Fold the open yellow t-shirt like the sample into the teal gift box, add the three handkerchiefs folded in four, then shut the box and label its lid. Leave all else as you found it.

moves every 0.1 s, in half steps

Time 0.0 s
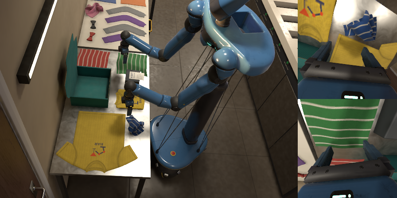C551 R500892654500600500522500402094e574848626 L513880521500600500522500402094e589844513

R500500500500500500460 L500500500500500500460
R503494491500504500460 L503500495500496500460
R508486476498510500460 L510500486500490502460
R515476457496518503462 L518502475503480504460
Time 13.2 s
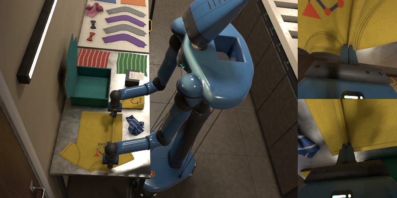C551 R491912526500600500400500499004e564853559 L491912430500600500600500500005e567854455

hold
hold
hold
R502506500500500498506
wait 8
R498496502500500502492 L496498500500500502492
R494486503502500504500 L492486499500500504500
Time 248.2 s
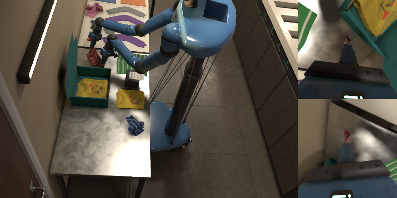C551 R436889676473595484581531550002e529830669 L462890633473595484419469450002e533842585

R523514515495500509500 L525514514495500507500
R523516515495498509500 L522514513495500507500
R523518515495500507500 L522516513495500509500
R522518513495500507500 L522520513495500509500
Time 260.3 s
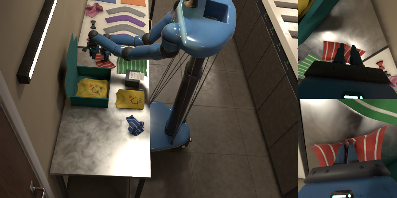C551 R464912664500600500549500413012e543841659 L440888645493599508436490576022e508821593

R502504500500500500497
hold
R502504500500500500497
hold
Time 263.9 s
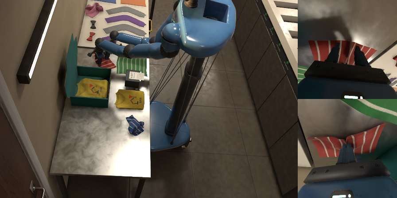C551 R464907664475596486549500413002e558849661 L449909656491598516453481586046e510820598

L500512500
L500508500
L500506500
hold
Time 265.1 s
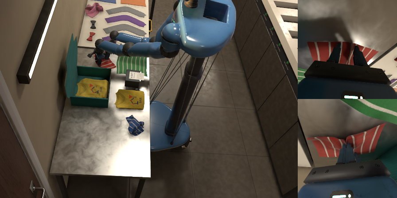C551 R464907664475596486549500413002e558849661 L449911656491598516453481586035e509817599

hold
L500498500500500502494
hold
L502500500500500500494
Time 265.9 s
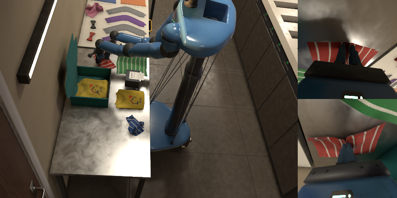C551 R464907664475596486549500413002e558849661 L449911656490598516453481586011e509818599

hold
L502500500500500500497
hold
L500500500500500500497
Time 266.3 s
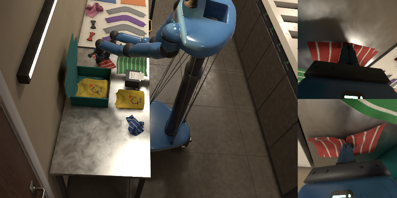C551 R464907664475596486549500413002e558849661 L449911656490598516453481586002e509818599

hold
hold
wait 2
R500494500502500502500 L500494500500500498500
R500490500 L500488500
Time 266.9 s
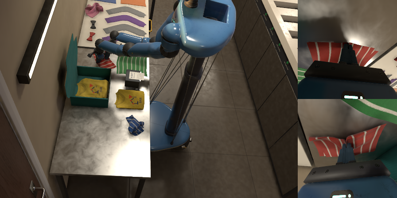C551 R464906664474596487549501413002e559849660 L449910656491598516453481586002e509817599

R502488500504500499500 L500480500501500496500
R502484500506500499500 L502476500501500496500
R500482500506500501500 L500474500499502496500
R500482500506500501500 L502474500499502494500
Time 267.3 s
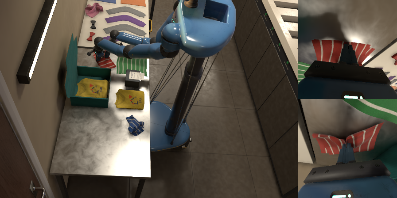C551 R464903664474596491548505413002e559849660 L449905656494598517453483586002e510820598

R502480498506500499500 L500472500499500494500
R502480498506500499500 L500474498499500494500
R500480500506502501500 L500474498499500494500
R500480500506502501500 L498474500501500494500
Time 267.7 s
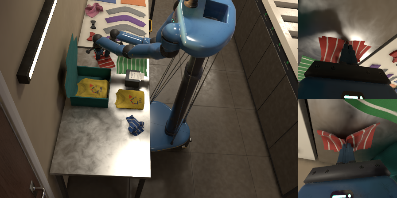C551 R465899664474596495548509413002e559849659 L449899656499599516452485586002e509820597

R500482500506500499500 L498478500
R500488500 L500484500500502498500
R500494500
hold
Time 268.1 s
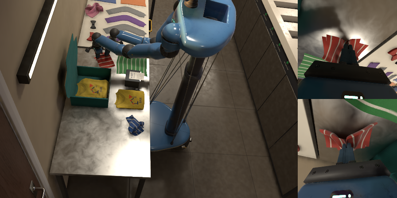C551 R465897664474597497548510413002e559849659 L449896656501599516453486587002e509819597

hold
hold
R500498500500500502500 L502502500500498500528
L502504500498498502500
R502498500499500504500 L502508500
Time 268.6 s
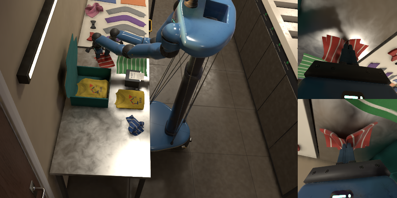C551 R464896664473596497548511413002e559849659 L449897656500599516452486586002e509819597

R502496500497498505500 L504510501499500504500
R500494500497498507500 L505510503497500505500
R500492500497500507500 L505510503
R500492500497500507500 L505508503498500502500
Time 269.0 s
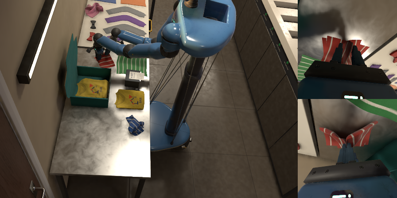C551 R465895664469595495548511413002e561850659 L450899656498599514452486587030e510819598

R500492500495500507500 L506508501
R500490500495498509500 L507508503500500502500
R500488500497498509500 L505508503499500504500
R500488498497500507500 L507508503
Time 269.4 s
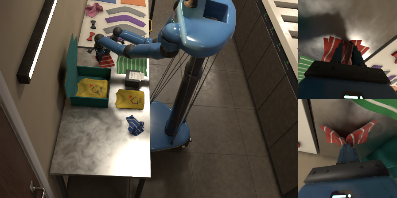C551 R464893664464593492548511413002e564851659 L451901657495599513452486587030e511820598

R500486498495500507500 L507508503498498502500
R502486500495498509500 L507508503
R502486500495498509500 L507506503500500502500
R500488500 L506504501
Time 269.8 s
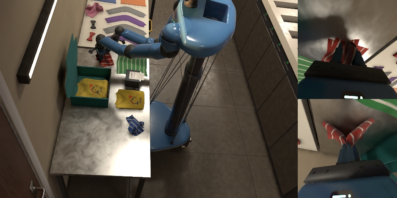C551 R465890664458590488548511413002e567851659 L452903658494599513452486587030e512821599

R500490502499500504500 L504504501498500502500
R500494500
hold
hold
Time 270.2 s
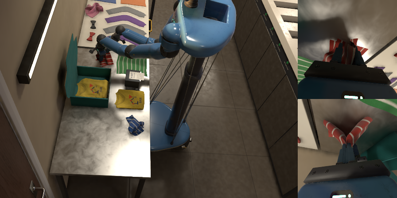C551 R464889664457589488548511413002e567852659 L453904658493599512452486587030e513821599

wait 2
R502498500
Re498506500 L502498500e503514495
R500498500e496516501 Le507530493
Re492524501 L500498500e507538493
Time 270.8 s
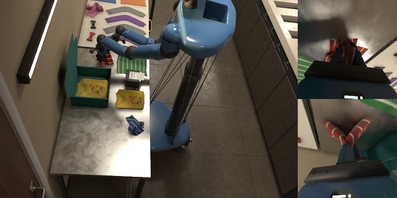C551 R465889664457589488548511413002e567853659 L453904658493599512452486587030e514824598

Re492530501 Le507542493
Re490532502 Le505546493
Re488534502 Le505544495
Re488532502 Le503540495
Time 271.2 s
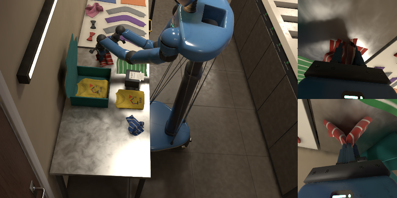C551 R464889664457589488548511413002e565860660 L453903658493599512452486587030e515834597

Re490528502 L500500500e502534498
R500500500e492522501 Le502526498
R500502500e494514501 L502502500
hold
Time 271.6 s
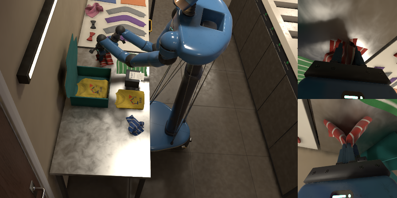C551 R464889664457589488548511413002e564865660 L453903658493599512452486587030e515840597

hold
hold
hold
R502498500502500498500 L498498498502500498500
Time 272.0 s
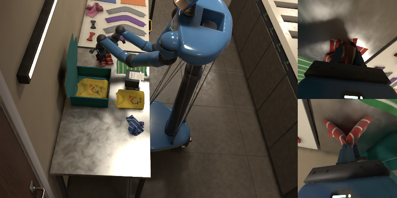C551 R465889664457589488548511413002e564865660 L453904658493599512452486587030e515840597

R502498500503500493500 L498498498503500495500
R500498498505502491500 L496498499505502491500
R500500498506502487500 L496498499506502489500
R500500500506502487500 L496496499506502489500
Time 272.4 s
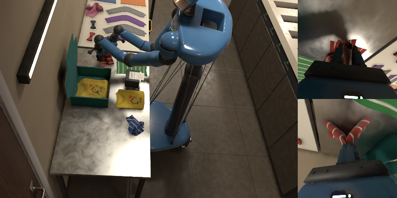C551 R465889664464593492548511413002e560864660 L452903658500599516452486587030e513838596

R500498500506502487500 L496496499504502489500
R500498500506500487500 L498498500506502489500
R500496500508500487500 L500496500506502489500
R502498500508502487500 L500498500506502489500
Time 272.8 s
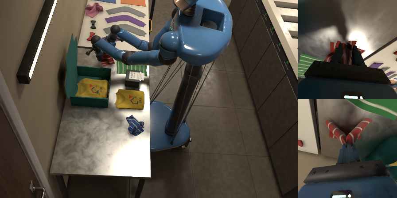C551 R465888664473596497548511413002e555862659 L451903658509598520452486587030e509835596

R500498498506502487500 L500496500507502491500
R500498500506502487500 L502498500506502489500
R500496500508502487500 L502498500504502489500
R500498500508502487500 L500496502504502489500
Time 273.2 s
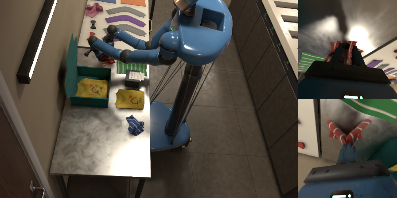C551 R464888664483599503548510413002e549860658 L452902658517596524452486587030e505831596

R500498500506502487500 L502498502506502489500
R502498500506502487500 L502498502506500489500
R500496500506500489500 L504498499506502489500
R500496500507500491500 L502498500505502491500
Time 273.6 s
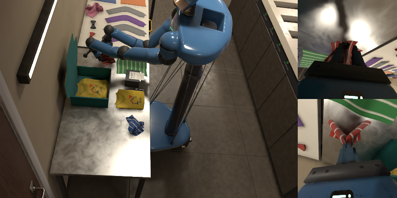C551 R464888664492599507548510413002e544857657 L452902658525592529452486587030e500824597

R500498498505500493500 L502498500503500495500
R502500500 L502498502502500498500
L502500500
hold
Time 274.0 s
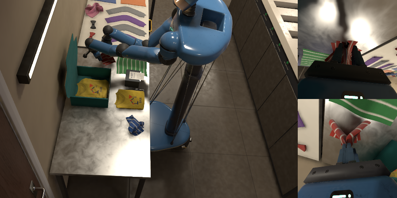C551 R465888664495599509548510413002e543856657 L452902658527592529452486587030e498819598

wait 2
R500498500 L500498500
R500488500e498488500 L500490500e500488500
R500472500e498472500 L500474500e500472500
R500458500e498460500 L502458500e504472497
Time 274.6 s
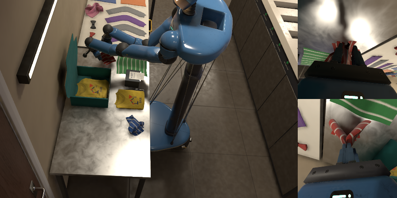C551 R464885664495599509548510413002e543853657 L452899658527592529452486587030e498817598

R502452498e498456500 L502450500e509478495
R502450498e496456501 L502450500e507478495
R500456500e498458500 L502456500e504468497
R500470500e502460500 L502470500e493446505
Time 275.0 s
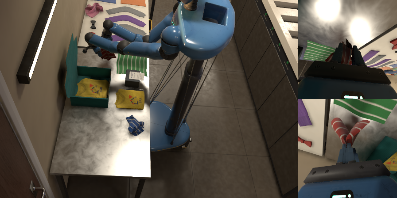C551 R464874664495599509548510413002e542844657 L452889658527592529452486587030e499811597

R500486500e504476499 L500486500e489448508
hold
hold
hold
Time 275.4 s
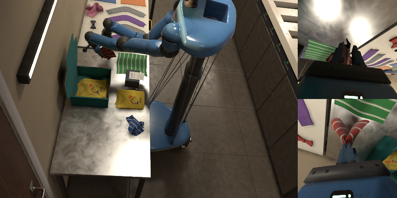C551 R464873664495599509548510413002e543841657 L452887658527592529452486587030e498804598

hold
hold
hold
hold
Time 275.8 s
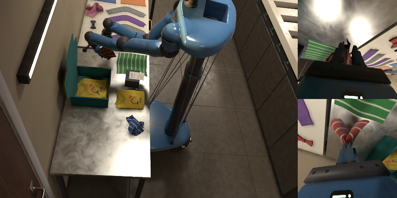C551 R464873664495599509548510413002e543841657 L452887658527592529452486587030e498804598

hold
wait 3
L500496500
L500492498
L502490498
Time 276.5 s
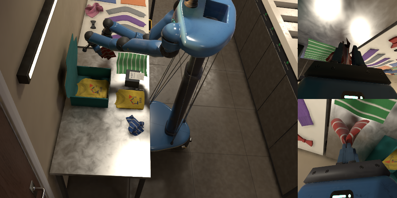C551 R464873664495599509548510413002e543841657 L452886658527592529452486587030e498806597

L501488496
L501490496
L500492498
hold
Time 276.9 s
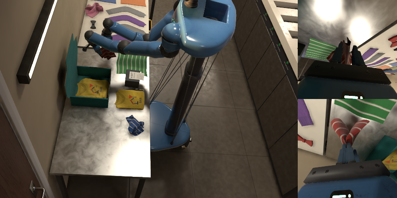C551 R464873664495599509548510413002e543841657 L452884657527592529452486587030e500810596

hold
hold
L502500500
L502504500
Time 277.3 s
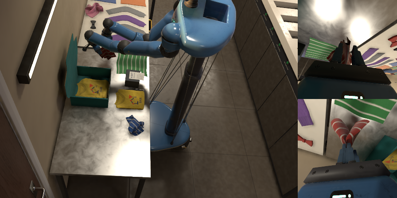C551 R464873664495599509548510413002e543841657 L452884657527592529452486587030e500810596

L502506502
L503506504
L505508503
L505510503
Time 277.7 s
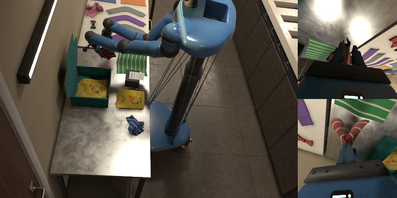C551 R464873664495599509548510413002e543841657 L453886658527592529452486587030e500809597

L503508504
L500504502
hold
hold
hold
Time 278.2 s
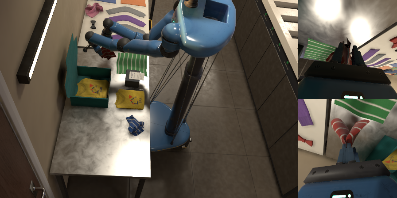C551 R464873664495599509548510413002e543841657 L453887658527592529452486587030e499807597

L502500500500500500491
hold
hold
hold
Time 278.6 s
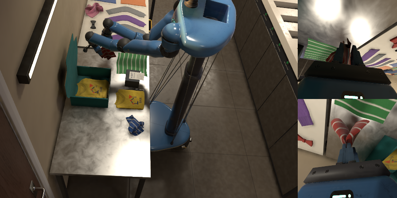C551 R464873664495599509548510413002e543841657 L453887658527592529452486587021e499807597

L500498500500500500491
L500498500500500500491
L500500500500500500493
L500500500500500500495
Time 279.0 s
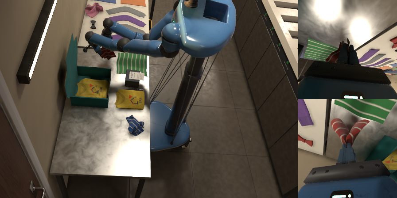C551 R464873664495599509548510413002e543841657 L453887658527592529452486587007e499807598

L500498500500500500496
hold
hold
L502500500500500500497
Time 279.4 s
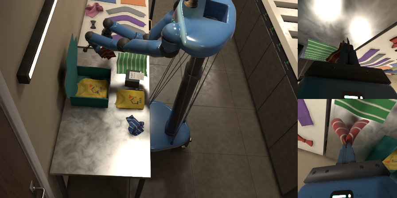C551 R464873664495599509548510413002e543841657 L453887658527592529452486587007e499807598

hold
L500500500
hold
hold
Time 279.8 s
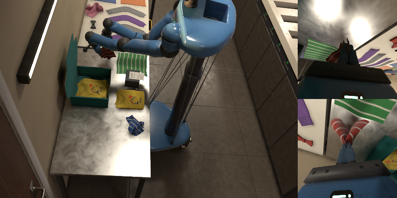C551 R464873664495599509548510413002e543841657 L453887658527592529452486587007e499806598

hold
hold
hold
hold
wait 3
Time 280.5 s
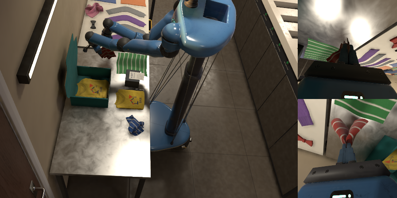C551 R464873664495599509548510413002e543841657 L453887658527592529452486587007e499806598

hold
hold
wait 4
R502500500500500500533
R502496502498502500500
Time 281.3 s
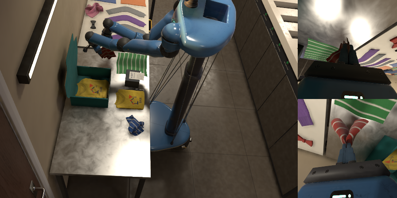C551 R465873664495599509548510413003e543841657 L453887658527592529452486587007e499806598

R502492502494502503500
R502490502493502507500
R505488503491502509500
R507486505489504508500
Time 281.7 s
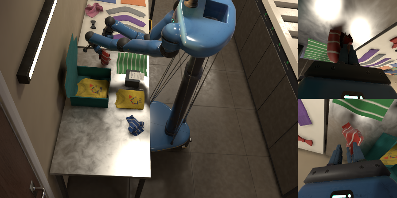C551 R465870664490599503546507412035e545842658 L453887658527592529452486587007e499806598

R505486505489504508500
R505486503489502510500
R505486503489502510500
R505486503489504508500
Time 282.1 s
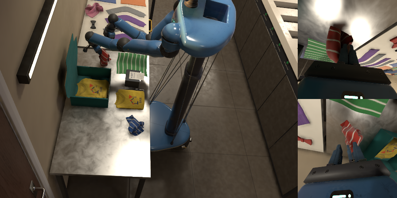C551 R466867665483598495544503410035e548844660 L453887658527592529452486587007e499806598

R503486504491504507500
R503488504493502507500
R502492502493502505500
R502496500
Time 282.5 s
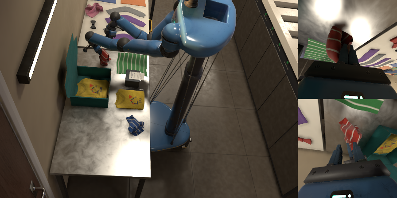C551 R467865666478597490542500409035e549845662 L453887658527592529452486587007e499806598

hold
hold
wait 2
R500490500e500490500 L502490500e504498497
R500474500e500476500 L502474500e504482497
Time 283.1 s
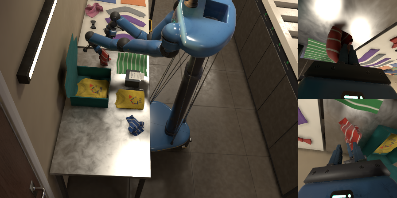C551 R467864666479597490542499409035e549844662 L453887658527592529452486587007e499806597

R502460500e500462500 L500460500e504470497
R502450500e498458500 L500448500e507474495
R502452500e498458500 L502452498e505474495
R500458500e500460500 L502458500e502466498
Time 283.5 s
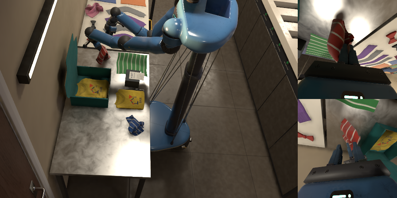C551 R467854666478597490542500409035e549835662 L453876658527592529452486587007e500800597

R500462500e502462500 L502462500e500460500
R500462500e502460500 L500462500e500460500
R500466500e504462499 L500466500e498454500
R500478500e506466499 L502476500e493448505
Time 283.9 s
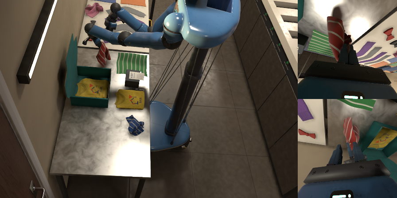C551 R466846666478597490542500409035e549827662 L453869658527592529452486587007e500791597

R502490500
L500498500
hold
hold
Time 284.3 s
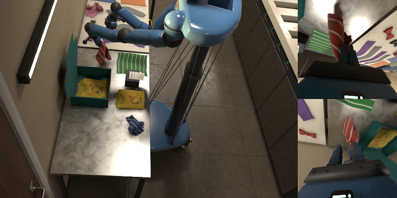C551 R467845666479597490542500409035e550825662 L453867658527592529452486587007e499787598

hold
hold
hold
hold
